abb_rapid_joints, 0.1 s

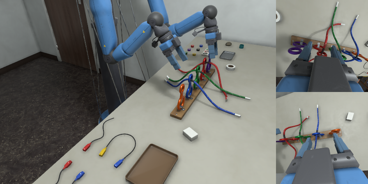R joints -10 -3 138 -2 -101 10, 468 -153 989, 56 6 -83, 1 -100 -7, 75. L joints -8 14 110 7 -107 17, 546 122 930, 27 -15 -95, 8 -98 18, 66. Torso joints 675. Base. Camera 813 -991 1442, -48 67 -56, 83 55 -6
T_ROB_R: MoveAbsJ [-10.5,-3.1,138.4,-2.2,-101.1,9.9], vmax, fine, tool0;
T_ROB_R: g_MoveTo 75.2;
T_ROB_L: MoveAbsJ [-8.4,14.2,109.6,6.6,-106.6,17.0], vmax, fine, tool0;
T_ROB_L: g_MoveTo 65.6;
Set_torso [675.1];
Set_base [0.0,0.0,0.0];

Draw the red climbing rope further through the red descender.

T_ROB_R: MoveAbsJ [-10.5,-3.1,138.3,-2.3,-101.1,9.9], vmax, fine, tool0;
T_ROB_L: MoveAbsJ [-9.8,5.2,126.5,1.7,-105.4,13.6], vmax, fine, tool0;
T_ROB_L: g_MoveTo 70.8;
